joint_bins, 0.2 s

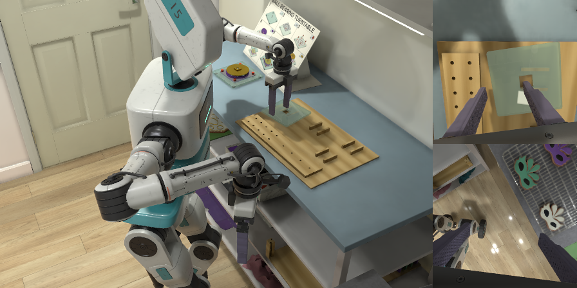R joints 6 110 11 119 115 -94 31, 324 -393 197, 0 0 -100, 0 -100 0, 128. L joints 96 89 -94 119 -89 92 -9, 344 414 67, 0 0 -100, 64 77 0, 68. Torso joints 360. Base. Camera 428 -1289 1194, -15 78 -61, 98 18 -2

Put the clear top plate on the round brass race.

127 128 128 128 128 128 128 255 128 127 128 127 128 128 128 135 128 128 128 128
